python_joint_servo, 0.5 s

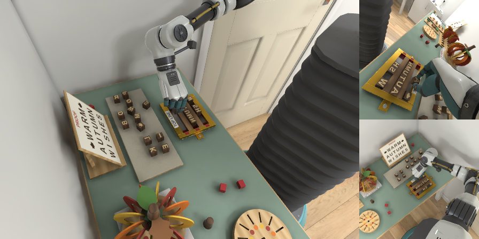R joints -9 52 94 87 -71 -76, 329 -401 58, 0 0 -100, 33 94 0, 7, tips 15 32 124, 15 61 125, 6 45 63, -10 42 56, -22 42 51. Torso joints 438. Base. Camera 707 -90 597, -50 -38 -78, -68 73 8
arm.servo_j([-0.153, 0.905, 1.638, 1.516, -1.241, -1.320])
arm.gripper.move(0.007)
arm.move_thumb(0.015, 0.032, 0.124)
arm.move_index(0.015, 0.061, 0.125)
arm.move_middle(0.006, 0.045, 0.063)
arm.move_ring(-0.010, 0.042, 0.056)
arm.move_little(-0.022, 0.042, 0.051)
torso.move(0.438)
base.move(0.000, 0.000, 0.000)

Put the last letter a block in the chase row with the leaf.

arm.servo_j([-0.127, 0.884, 1.601, 1.517, -1.264, -1.332])
arm.gripper.move(0.000)
arm.move_thumb(0.016, 0.044, 0.120)
arm.move_index(0.017, 0.050, 0.122)
arm.move_ring(-0.011, 0.042, 0.056)
